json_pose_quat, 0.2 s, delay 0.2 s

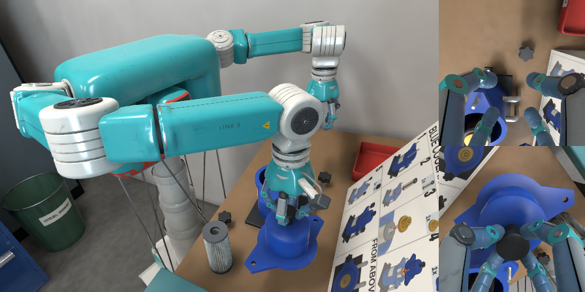R 522 -35 204, 0 0 -100, -95 -30 0, 27, tips 0 -19 123, 20 0 122, 0 21 123, -20 0 123. L 416 276 226, -1 0 -100, 42 91 0, 44, tips 0 29 123, 29 0 123, 0 -29 123, -28 0 123. Base. Camera 713 -342 596, -64 54 -54, 69 71 -12
{"right": {"position": [0.522, -0.035, 0.204], "rotation": [0.001, 0.807, -0.591, -0.002], "gripper": 0.027, "thumb": [0.000, -0.019, 0.123], "index": [0.020, 0.000, 0.122], "middle": [0.000, 0.021, 0.123], "ring": [-0.020, 0.000, 0.123]}, "left": {"position": [0.416, 0.276, 0.226], "rotation": [0.003, -0.215, -0.977, -0.001], "gripper": 0.044, "thumb": [0.000, 0.029, 0.123], "index": [0.029, 0.000, 0.123], "middle": [0.000, -0.029, 0.123], "ring": [-0.028, 0.000, 0.123]}, "base": [0.000, 0.000, 0.000]}

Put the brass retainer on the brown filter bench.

{"right": {"position": [0.523, -0.034, 0.128], "rotation": [0.001, 0.804, -0.594, -0.003], "gripper": 0.012, "thumb": [0.000, 0.004, 0.108], "index": [-0.010, 0.000, 0.102], "middle": [0.000, -0.012, 0.101], "ring": [0.012, 0.000, 0.101]}, "left": {"position": [0.411, 0.208, 0.237], "rotation": [0.003, -0.216, -0.976, -0.001], "thumb": [0.000, 0.029, 0.124], "index": [0.029, 0.000, 0.124], "middle": [0.000, -0.029, 0.124], "ring": [-0.029, 0.000, 0.124]}}
